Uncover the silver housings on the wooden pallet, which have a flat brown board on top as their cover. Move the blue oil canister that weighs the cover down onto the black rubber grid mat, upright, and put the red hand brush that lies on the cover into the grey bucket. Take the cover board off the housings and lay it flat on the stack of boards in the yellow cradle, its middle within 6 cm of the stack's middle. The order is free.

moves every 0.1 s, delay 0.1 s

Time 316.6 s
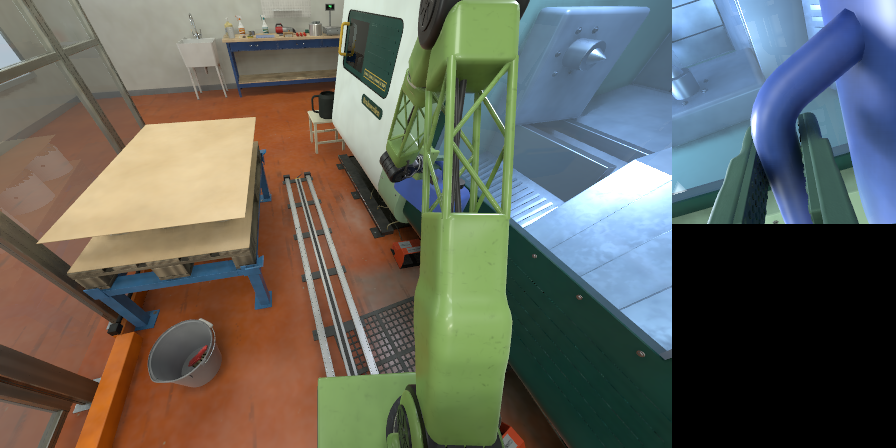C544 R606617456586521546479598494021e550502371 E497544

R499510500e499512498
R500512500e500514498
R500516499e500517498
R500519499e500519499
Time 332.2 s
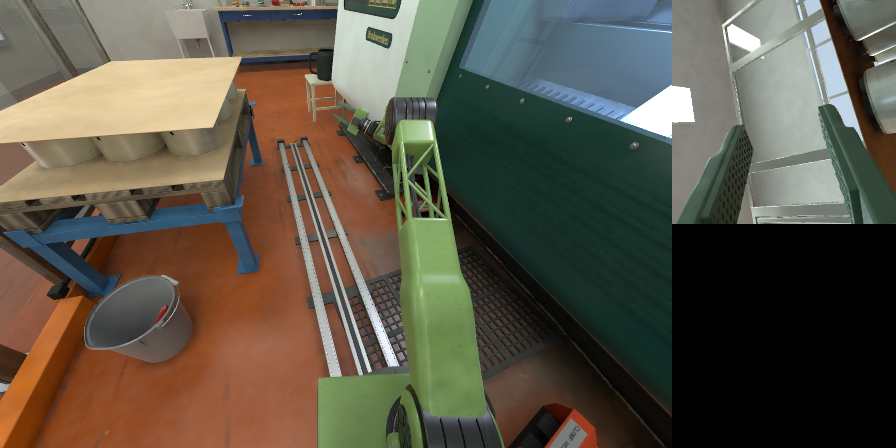C544 R500596545413466535460591488048e553565420 E497544

R499478493507492484500
R501478493507492484500
R502481494506494485500
R502485496505495487500
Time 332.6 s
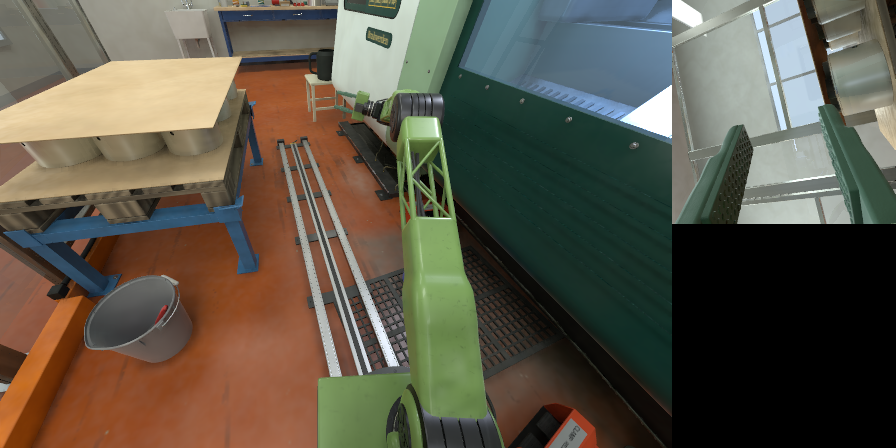C544 R499585542403484520483598494048e555562418 E497544

R503489497504496490500
R502494498503498493500
R501495498502499496500
hold
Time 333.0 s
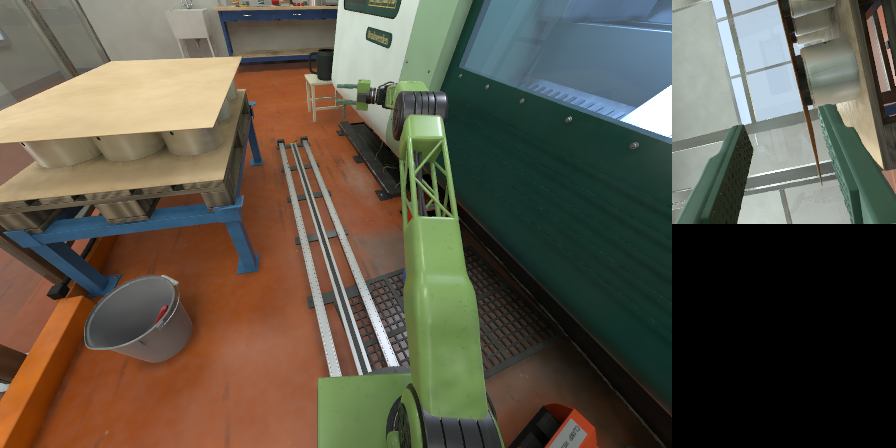C544 R500580540401499514499600500048e557560417 E497544

hold
hold
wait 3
R501500500
hold
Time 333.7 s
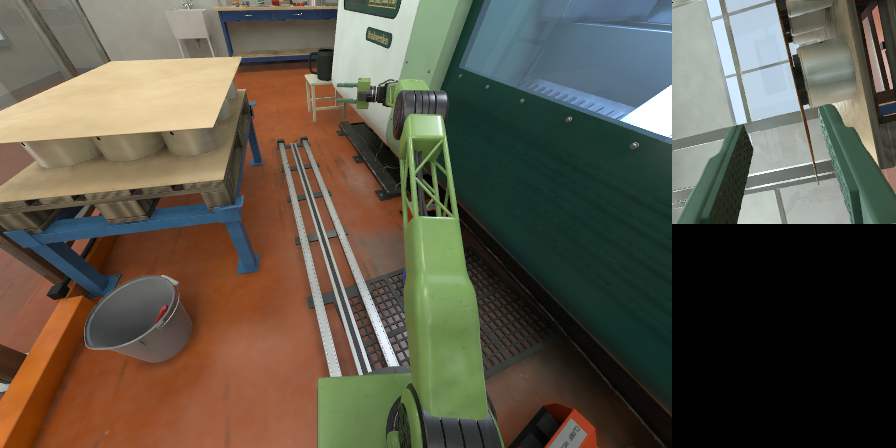C544 R500580540401500514500600500048e557560417 E497544

hold
hold
B501500501
B506501503
B515504508
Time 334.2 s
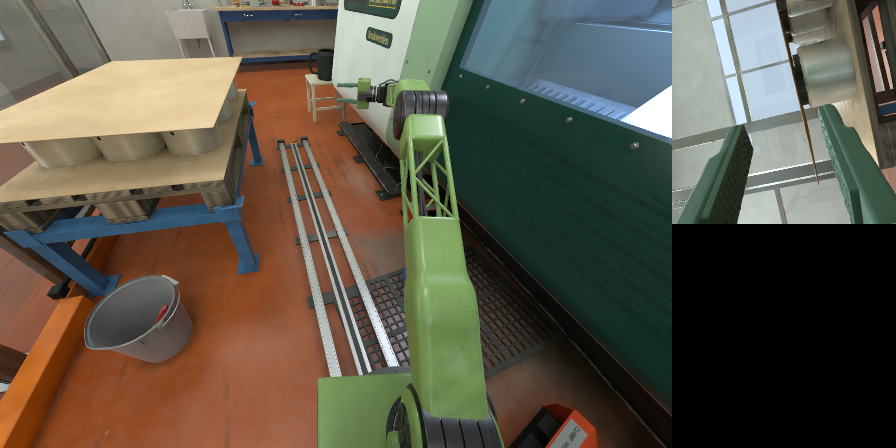C544 R500580540401500514500600500048e557560417 E497544

B525506513
B534506518
B541507522
B548509526
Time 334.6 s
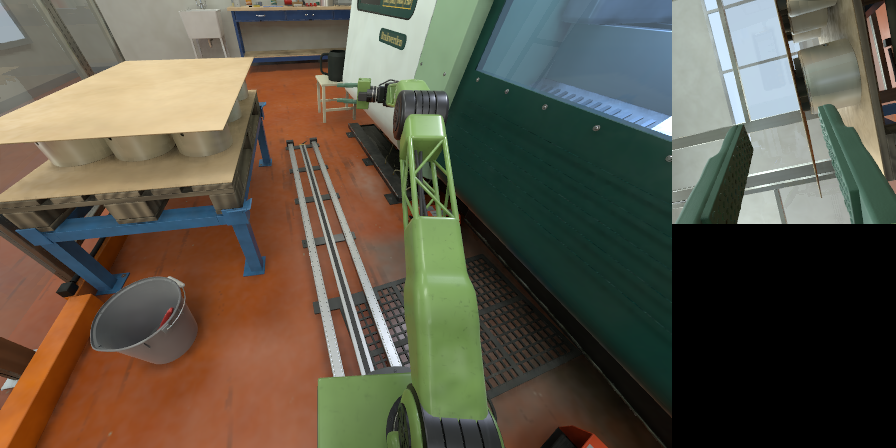C544 R500580540401500514500600500048e559560415 E497544

B555509529
B560508531
B562507533
B564506534
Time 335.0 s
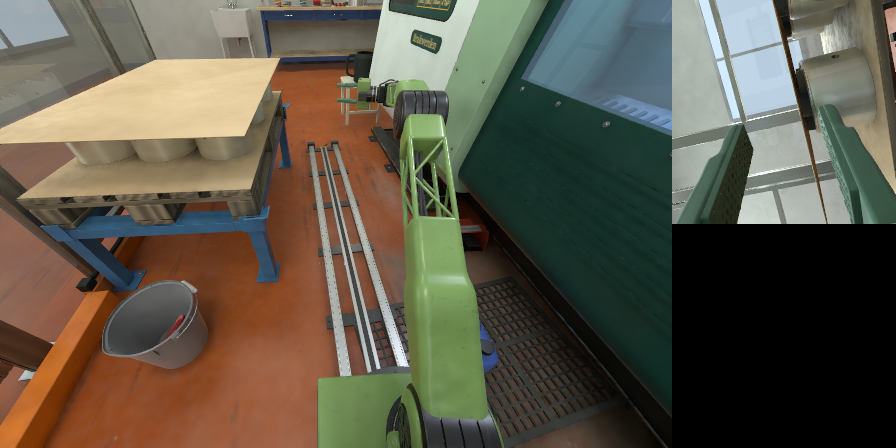C544 R500580540401500514500600500048e559560414 E497544

B564504534
B563502533
B560501531
B555500529
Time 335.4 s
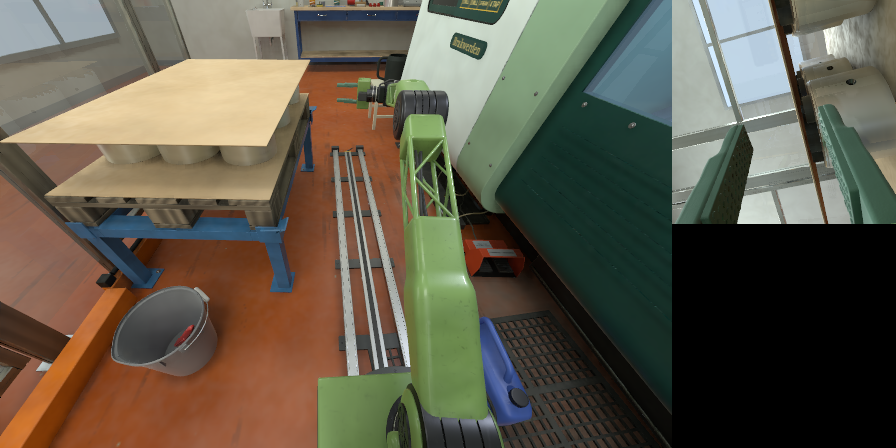C544 R500580540401500514500600500048e559561414 E497544

B549498526
B542497523
B535498518
B526498514
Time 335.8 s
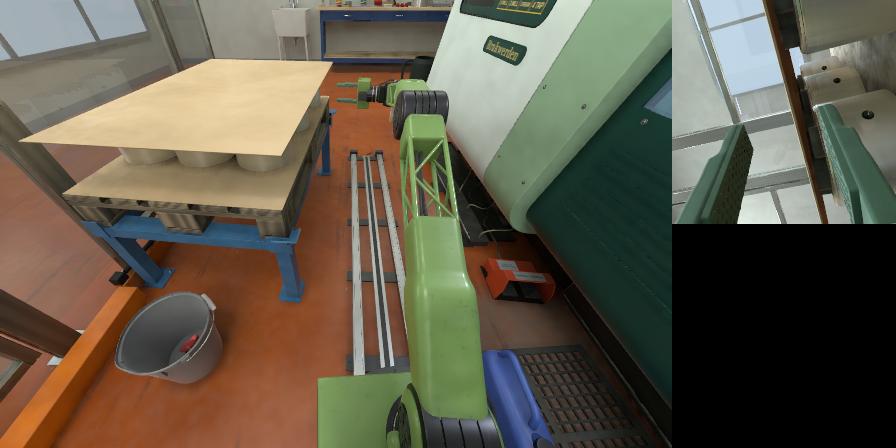C544 R500580540401500514500600500048e557561417 E497544

B516498509
B507499504
hold
hold
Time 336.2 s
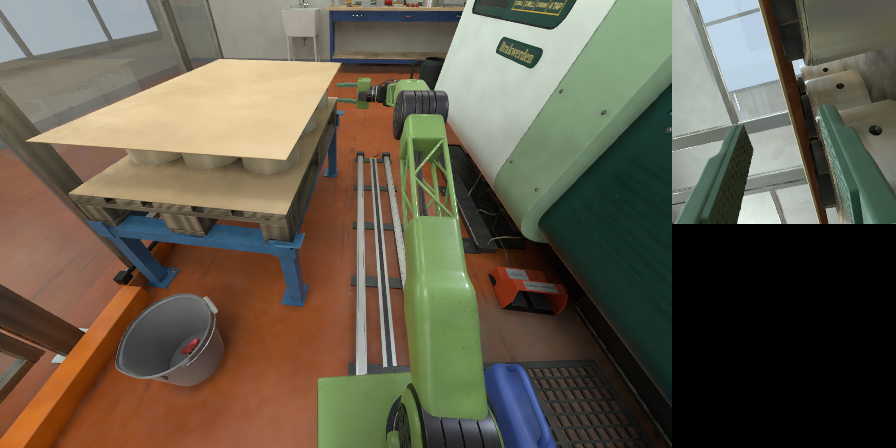C544 R500580540401500514500600500048e557561417 E497544

hold
hold
R489500502500500500496
R476500505500500500491
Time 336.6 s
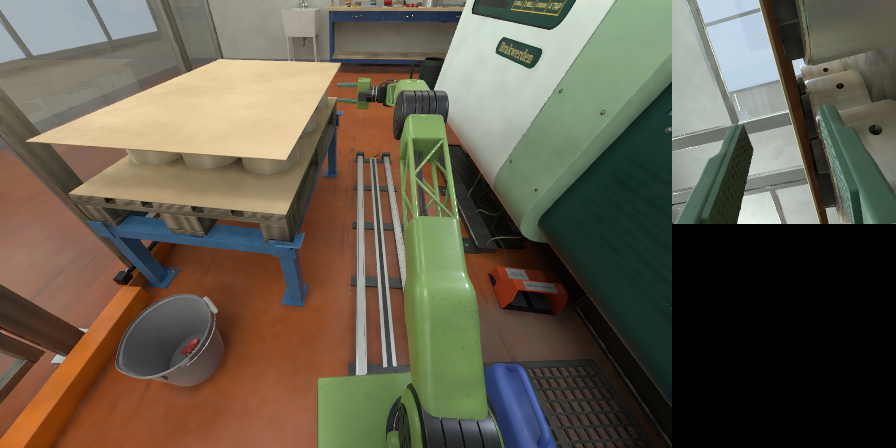C544 R500580540401500514500600500048e557560417 E497544

R464501508
R461501509500500500496
R461501509
R464501508
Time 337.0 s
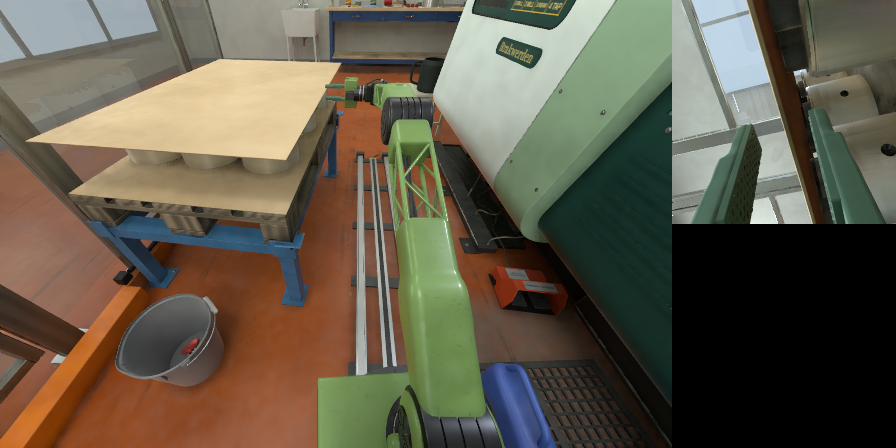C544 R483580544401500514500600500035e547567421 E497544

R472501506
R481499504
R491500503
hold
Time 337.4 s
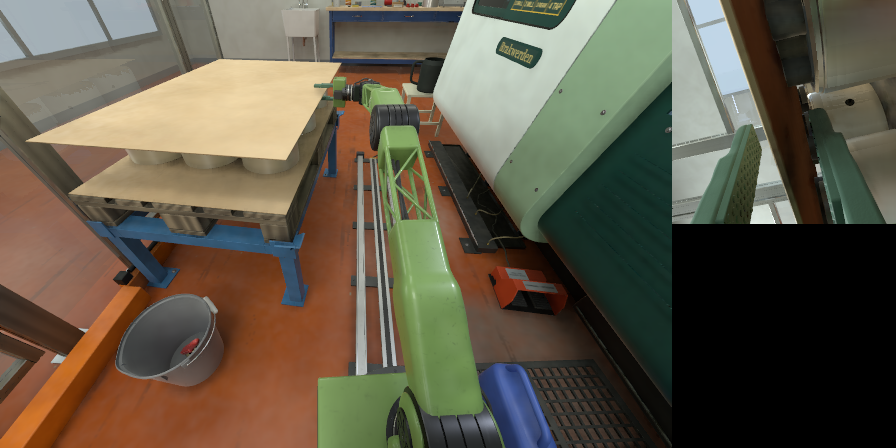C544 R474581546401500514500600500035e542571422 E497544

hold
R500500500500501500465
hold
hold
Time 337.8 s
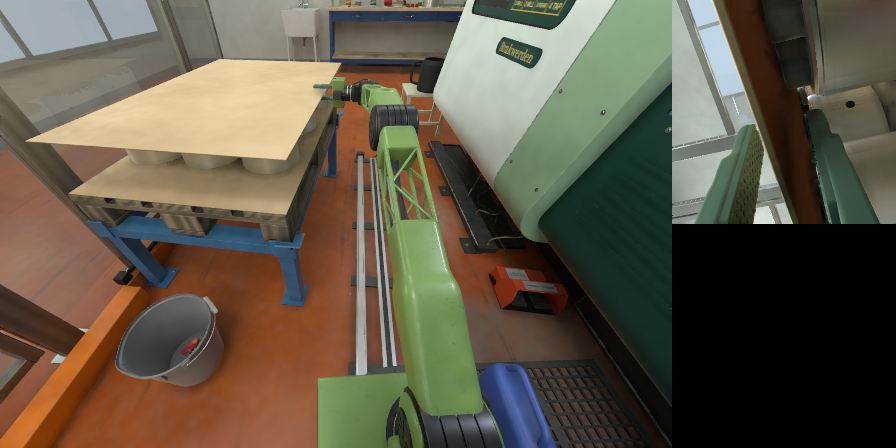C544 R474580546401500515500600500021e542570422 E497544

hold
hold
hold
hold
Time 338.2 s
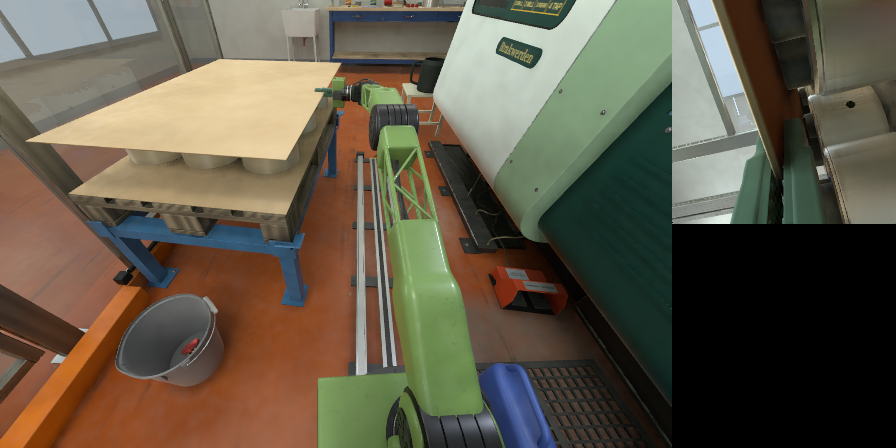C544 R474581546401500515500600500004e541570422 E497544

hold
R507499499
R514499498500500500500
R524499496
R533499495
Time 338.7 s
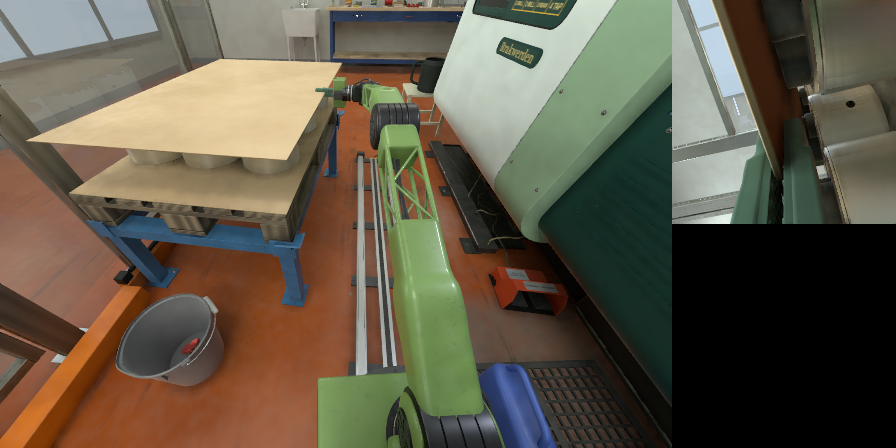C544 R476581546401500515500600500003e543568421 E497544

R539499495
R538499496
R534498496
R530498497
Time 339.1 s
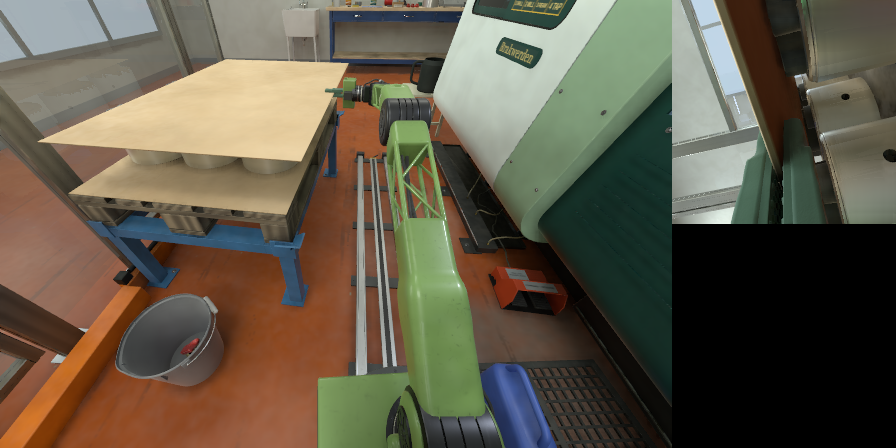C544 R487581544401500514500600500004e549566420 E497544

R524498498
R518498498
R513498499
hold
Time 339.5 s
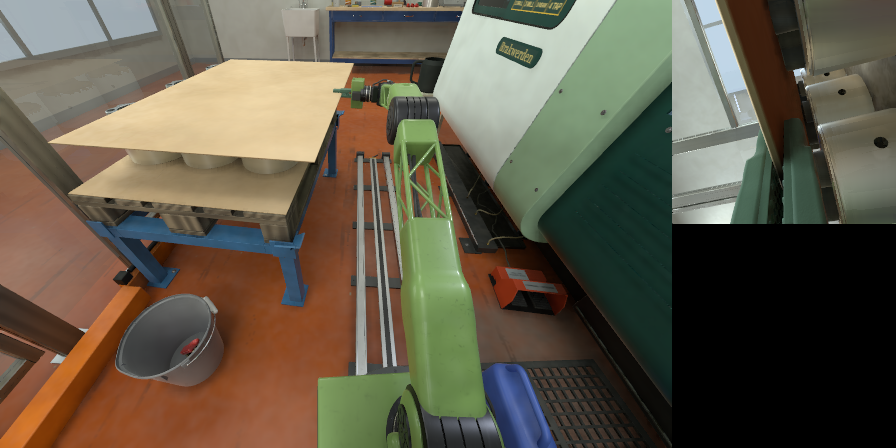C544 R495581543401500514500600500004e554564419 E497544

R506498500
hold
R500500500500500500500
hold
hold
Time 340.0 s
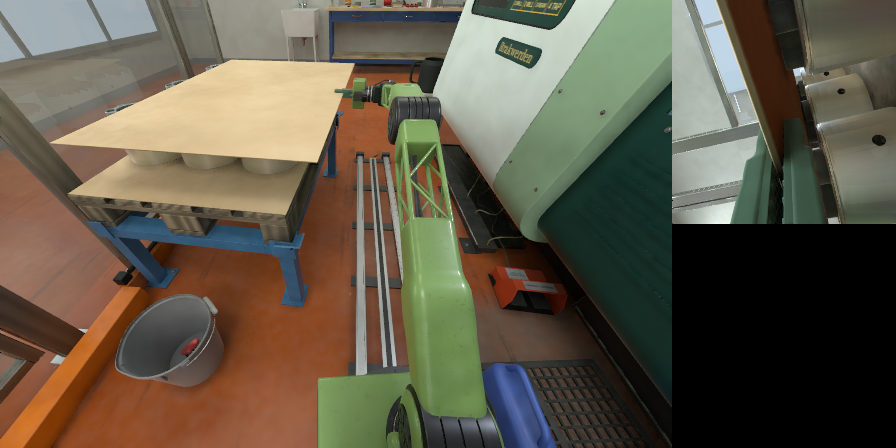C544 R496581543401500514500600500004e554565419 E497544

hold
R500500500
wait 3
R499500500500500500540
R499500500500500500540
R499500500500500500540
R500500500500500500540
